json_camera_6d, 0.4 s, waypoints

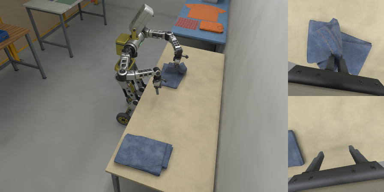R 137 -54 1805, 14 74 66, -32 67 -67, 80. L 344 -308 2048, 6 59 81, -32 78 -54, 11. Base. Camera 2205, 4 -70 -72
{"right": {"position": [0.137, -0.054, 1.805], "rotation": [0.938, 0.118, -0.327, -0.319, 0.667, -0.673], "gripper": 0.080}, "left": {"position": [0.344, -0.308, 2.048], "rotation": [0.945, 0.229, -0.233, -0.321, 0.777, -0.541], "gripper": 0.011}, "base": [0.000, 0.000, 0.000]}

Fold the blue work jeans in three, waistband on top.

{"right": {"position": [0.136, -0.053, 1.805], "rotation": [0.936, 0.119, -0.331, -0.322, 0.669, -0.669], "gripper": 0.080}, "left": {"position": [0.327, -0.248, 2.046], "rotation": [0.945, 0.227, -0.236, -0.321, 0.779, -0.539], "gripper": 0.006}, "base": [0.001, 0.000, 0.000]}
